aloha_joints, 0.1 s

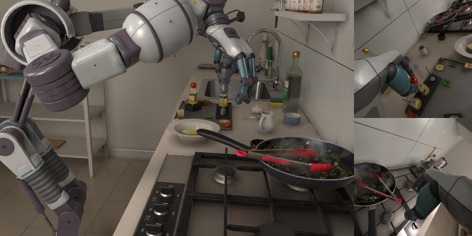R joints 75 74 -31 102 43 -115 80, 627 -656 269, -3 -1 -100, 25 -97 1, 76, tips 21 10 153, 30 106 155, 5 106 155. L joints 120 35 -100 91 94 -47 10, 798 9 176, -5 -5 -100, -68 73 0, 12, tips 22 -35 153, 23 -80 155, 9 -55 79. Torso joints 490. Base. Camera 355 -1470 480, 14 94 -32, 99 -15 0
[2.089, 0.616, -1.741, 1.590, 1.645, -0.827, 0.179, 0.10, 0.022, -0.035, 0.153, 0.023, -0.080, 0.155, 0.009, -0.055, 0.079, 1.307, 1.286, -0.550, 1.784, 0.757, -2.010, 1.389, 0.64, 0.021, 0.010, 0.153, 0.030, 0.106, 0.155, 0.005, 0.106, 0.155, 0.490, 0.000, 0.000, 0.000]

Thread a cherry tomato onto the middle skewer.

[2.065, 0.613, -1.766, 1.591, 1.621, -0.788, 0.186, 0.00, 0.023, -0.044, 0.151, 0.024, -0.072, 0.153, 0.009, -0.055, 0.080, 1.305, 1.286, -0.550, 1.783, 0.756, -2.009, 1.390, 0.64, 0.022, 0.010, 0.153, 0.030, 0.107, 0.155, 0.005, 0.106, 0.155, 0.490, 0.000, 0.000, 0.000]
